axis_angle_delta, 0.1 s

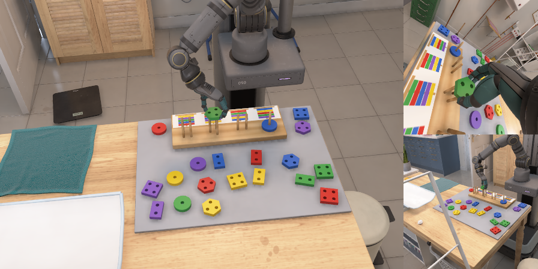R 383 -166 874, 0 0 -100, 51 86 0, 45, tips 13 10 104, 18 68 105, 3 68 105. Base. Camera 1427 -249 1813, -71 3 -70, 9 99 -5

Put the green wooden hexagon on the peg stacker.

position: -0.1 -0.1 -0.3; rotation: 0.03 0.41 0.91 0.4; gripper: 3.0; thumb: 0.1 1.3 -0.2; index: 0.0 -1.0 -0.1; middle: 0.0 -0.6 -0.1
base: 0.0 0.0 0.0
